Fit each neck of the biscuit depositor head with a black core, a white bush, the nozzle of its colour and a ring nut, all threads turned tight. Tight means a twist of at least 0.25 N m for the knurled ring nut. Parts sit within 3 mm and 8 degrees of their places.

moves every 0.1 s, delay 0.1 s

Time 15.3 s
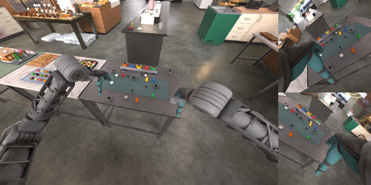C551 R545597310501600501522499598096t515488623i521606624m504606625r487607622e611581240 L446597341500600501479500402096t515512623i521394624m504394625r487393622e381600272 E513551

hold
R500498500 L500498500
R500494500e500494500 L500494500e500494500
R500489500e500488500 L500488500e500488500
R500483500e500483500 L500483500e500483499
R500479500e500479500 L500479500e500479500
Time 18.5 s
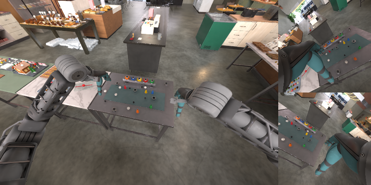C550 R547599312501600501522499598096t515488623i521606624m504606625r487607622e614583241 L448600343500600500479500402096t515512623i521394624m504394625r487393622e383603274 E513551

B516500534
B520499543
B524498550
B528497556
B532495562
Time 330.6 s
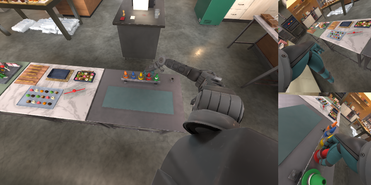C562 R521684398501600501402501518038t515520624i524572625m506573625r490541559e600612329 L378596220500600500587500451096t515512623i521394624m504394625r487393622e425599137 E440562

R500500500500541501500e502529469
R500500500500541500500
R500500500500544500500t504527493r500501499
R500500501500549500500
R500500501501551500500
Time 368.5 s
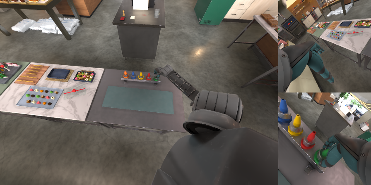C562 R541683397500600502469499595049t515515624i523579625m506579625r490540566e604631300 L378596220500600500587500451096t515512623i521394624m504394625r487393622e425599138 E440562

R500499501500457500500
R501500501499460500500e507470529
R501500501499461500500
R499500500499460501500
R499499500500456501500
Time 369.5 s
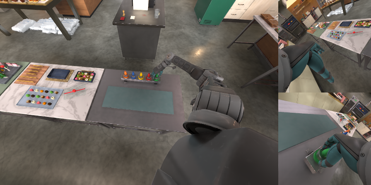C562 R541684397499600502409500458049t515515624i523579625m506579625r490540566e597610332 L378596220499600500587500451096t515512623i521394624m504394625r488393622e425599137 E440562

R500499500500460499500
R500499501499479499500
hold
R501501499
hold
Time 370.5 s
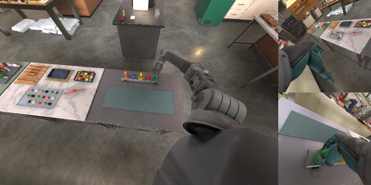C562 R541683397500600501445501417042t515518624i523575625m506575625r490540566e582609341 L378596220499600500587500451096t515512623i521394624m504394625r487393622e425599137 E440562

R500500500500504500500t501509499i500496499m500496499r500500499
R500500500500509500500t502520496i499491498m500491497r500500497
R500501500500524500500t503527493i498487497m499487496
R500501500500540500500r500500497
R500500500500548501500t503527493i498486498m500487497r500500497
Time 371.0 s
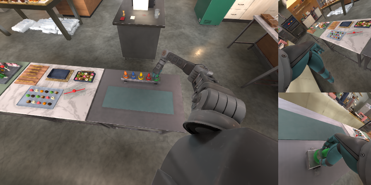C562 R541684397500600502425501434038t515521624i524574625m506573625r490540563e587609338 L378596220499600500587500451096t515512623i521394624m504394625r487393622e425599137 E440562

R499500500500550501500
R499500500500551500500r500500497
R500501500501551500500i498487497r500500497e534500467
R500500500501547501500
R499500500501542501500r500501497e517506474
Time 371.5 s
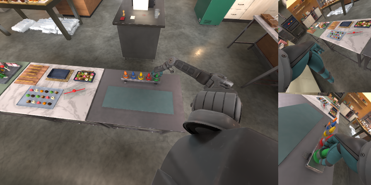C562 R540684397500600502402500520038t515520624i524573626m506572625r490540559e608611322 L378596220500600500587500451096t515512623i521394624m504394625r487393622e425599137 E440562

R499501500500540501500e504524468
R499501500500539501500e495532467
R499501501500539500500r500501499
R499501501500542500500
R499501501500546500500
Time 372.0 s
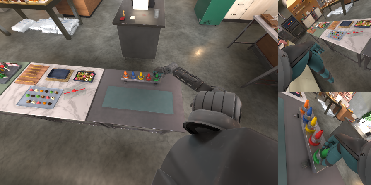C562 R541684397500600501441499581038t515520624i524573625m506572625r490542556e611621306 L378596220499600500587500451096t515512623i521394624m504394625r487393622e425599137 E440562

R499501501500549500500
R499501501500551500500
R499501501500551500500
R499501501500551500500
R499501501500551499500
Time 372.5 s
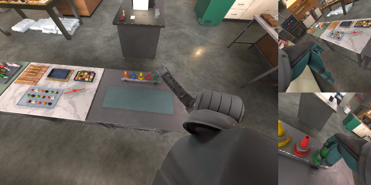C562 R541684397499600502529499596038t515520624i524573625m506572625r490542556e589641295 L378596220499600500587500451096t515512623i521394624m504394625r487393622e426599137 E440562

R499501501499551499500t504528492m499489496r499501500e443510517
R499501502499551499500
R499500501499551499500
R499500501499538499500
R499500501499517499500
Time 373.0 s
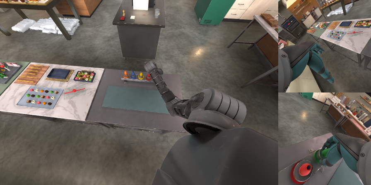C562 R542684397499600502594500534038t514520624i524573625m505572625r489543556e559646302 L378596220499600500587500451096t515512623i521394624m504394625r487393622e425599138 E440562

hold
hold
Rt506527493
Rt503513498i499494499m500495499
R500500501500498500500t500499500i500501500m500501500
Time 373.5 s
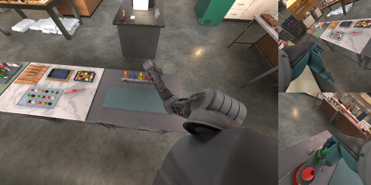C562 R542684397500600502596500526038t514520624i524573625m505572625r489543556e554645305 L378596220499600500587500451096t515512623i521394624m504394625r487393622e425599137 E440562

R500500501500494500500t500498500i500502500m500502500
R499500501499486500500t500496500i500505500m500505500
R499501501499469500500t500497500i500505500e532503488
R500501500499454500500i500503500
R501501499499447499500r500499503
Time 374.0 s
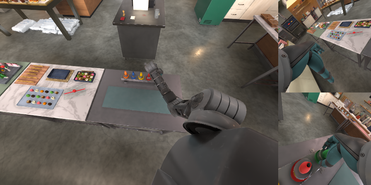C562 R541684397499600502583499556047t514515624i524578625m505577625r489543556e561646301 L378596220499600500587500451096t515512623i521394624m504394625r487393622e426599137 E440562

R499500500500445500500m501501500r500499505e561490485
R498500500500444500500r500499505
R500500499499444500500t501501500r501499504
R500500499499446501500r501499504
R499499500500447501500r501499504
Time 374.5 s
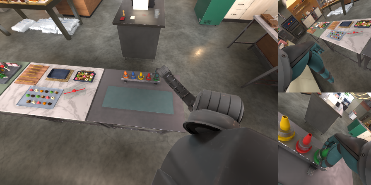C562 R541684397501600501495499600049t514514624i524578625m506578625r490541562e592639296 L378596220500600500587500451096t515512623i521394624m504394625r487393622e425599137 E440562

R500499501500451501500r500499503
R501500501499455500500
R500500501499458500500
R500500501499459501500
R500500500499460501500
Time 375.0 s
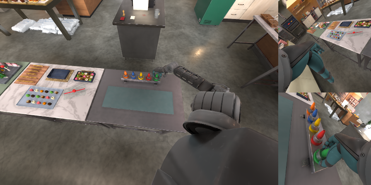C562 R540684397501600502421499562048t515515624i524578625m506578625r490540565e612618309 L378596220500600500587500451096t515512623i521394624m504394625r488393622e425599137 E440562

R500500500500459500500
R499500500500456500500r500500501
R499500500499452500500
R499500500499448500500
R499500500500446500500
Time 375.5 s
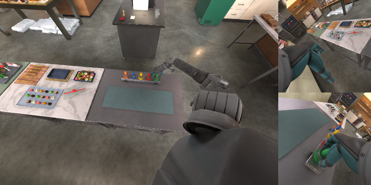C562 R540684396500600501401500484048t515515624i524578625m506578625r490540566e604612324 L378596220499600500587500451096t515512623i521394624m504394625r487393622e425599137 E440562

R500500500500447500500
R501499501500453500500
R501499501500471499500
R501500500500489499500
hold
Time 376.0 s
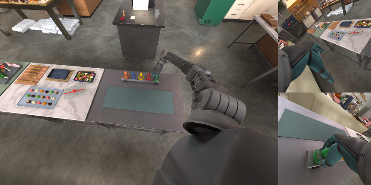C562 R541684397499600502439501421048t515515624i524578625m506578625r490540566e585609339 L378596220499600500587500451096t515512623i521394624m504394625r487393622e426599137 E440562

hold
hold
hold
hold
R499501500
hold
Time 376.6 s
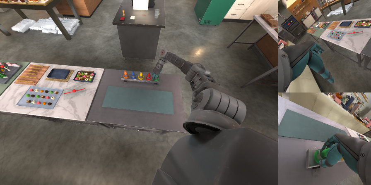C562 R541684397499600502439501421048t515515624i524578625m506578625r490540566e584609340 L378596220499600500587500451096t515512623i521394624m504394625r487393622e425599137 E440562

hold
hold
R500500499t500505500i500495500m500495500
hold
R500500499500501500500t500505500i500495500m500495500
R500500500500502500500t500499500i500495500m500495500
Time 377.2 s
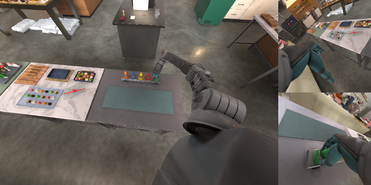C562 R541684397500600502439501421042t515517625i524574625m506574625r490540566e584610340 L378596220499600500587500451096t515512623i521394624m504394625r487393622e425599137 E440562

R500500500500504500500t501506499i500498499m500497499r500500499
R500500500500509500500t502518496i499493498m500493497r500500497
R501501500500524500500t503530492i498488497m500488495
R500501500500540500500t503531491i498487497m500487495r500500497
R500500500500549500500i498485497m500486496r500500497
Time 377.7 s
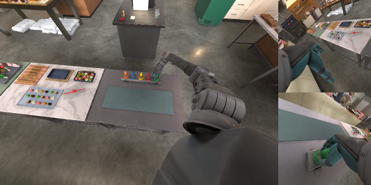C562 R541684397500600502420501440038t514519624i524572625m506573625r490540564e589610337 L378596220499600500587500451096t515512623i521394624m504394625r487393622e426599137 E440562

R499500500500552501500t504530492
R499500500501551501500r500500497
R500500500501549500500i498486497r500500497
R499500500501546500500e522505470
R499500500501543501500r500501497e509520466
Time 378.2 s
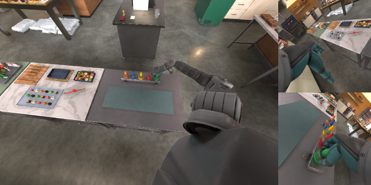C562 R540684396501600501404500527038t514520624i524572625m507573625r490540559e609612320 L378596220500600500587500451096t515512623i521394624m504394625r487393622e425599137 E440562

R499500500501542501500e499529465
R498500500500542501500
R498500500500542500500m499485495r500501499e482534471
R498500500500545500500
R498500501500549500500
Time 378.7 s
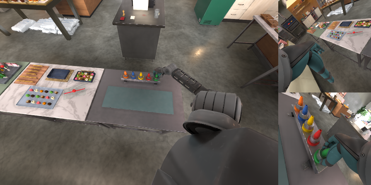C562 R540684396500600501451499587038t514520624i524572625m506573625r490542557e608626303 L378596220499600500587500451096t515512623i521394624m504394625r488393622e425599137 E440562

R499500501500552500500t505530491r500501499
R499500501500554500500
R498500501500552499500
R498500501500546499500e448515507
R498500501500539499500
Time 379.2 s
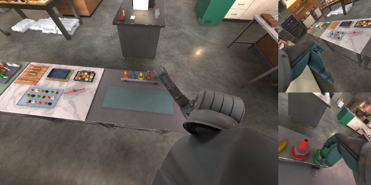C562 R541684397499600502543499590038t514519624i524572625m506572625r490543556e581644294 L378596220499600500587500451096t515512623i521394624m504394625r488393622e425599138 E440562

R499500501500533499500
R498500501499527499500
R499500501499521499500
R499500501499518500500
R499500500500516500500t509530491
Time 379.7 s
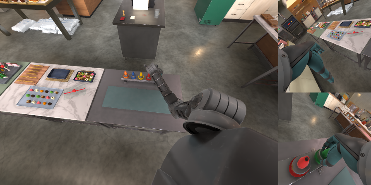C562 R541684397499600502582499557037t511520624i524571625m506572625r490543556e563647299 L378596220499600500587500451096t515512623i521394624m504394625r487393622e425599137 E440562

R499499500500514499500
R500499500499512500500t512530492
R500500500499511500500
R500499500500511500500
R499499500500509500500t514530491i497486496
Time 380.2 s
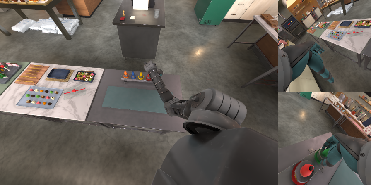C562 R541684397500600502593500537037t509520624i525571625m506573625r490543556e555646302 L378596220499600500587500451096t515512623i521394624m504394625r487393622e425599137 E440562

hold
Rt516530491
hold
Rt517530491i496485496
R500500500500503500500
R500500500500507500500
